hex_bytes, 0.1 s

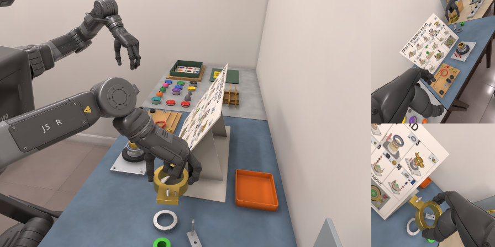R -21 387 434, 0 100 0, 100 0 3, 71, tips 15 5 125, 24 91 126, 6 91 125, -10 43 56, -22 41 51. L -226 310 1004, 0 100 0, -82 0 57, 63, tips 15 -8 124, 24 -85 125, 6 -85 125, -10 -41 66, -22 -40 59. Base. Camera 533, 2 50 87, 100 -3 0

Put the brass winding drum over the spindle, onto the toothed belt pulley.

8E07688077F87FF82D6AD80080080080080080080080080080080080080080080080080080080080080057C800800800800800800800800800800800800800800800800800800
